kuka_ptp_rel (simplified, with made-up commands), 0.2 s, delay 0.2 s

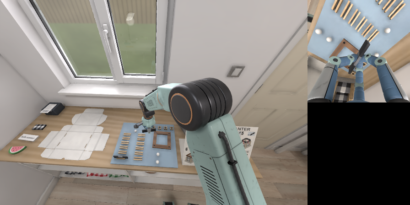R joints -30 36 94 -5 43 24, 450 274 151, 0 1 -100, 99 17 0, 0, tips 0 -11 145, 6 5 143, -3 4 145. Torso joints 284. Base. Camera 54 215 790, 73 5 -69, 6 -100 0

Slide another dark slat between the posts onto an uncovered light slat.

PTP_REL {A1 4.63, A2 -0.01, A3 -1.90, A4 0.77, A5 1.77, A6 -7.57}
GRIP(47.9)
